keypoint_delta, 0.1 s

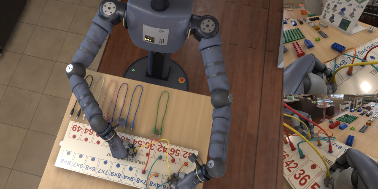R -51 1237 221, 58 81 8, 14 -1 -99, 0, tips 15 37 123, 16 57 125, 6 45 63, -10 43 56, -22 42 51. L 109 1237 100, -52 81 29, 50 1 87, 0, tips 14 -38 124, 17 -57 126, 7 -45 63, -10 -44 56, -21 -42 52. Base. Camera 1291, -1 93 37, 100 1 0

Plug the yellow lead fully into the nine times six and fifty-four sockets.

R500501498500500501500501501t505529486i506471486m500499500r500500500l501499501 L500502499502499506498500498t504471486i505533483m500500500r500501500l500501501 B500500500
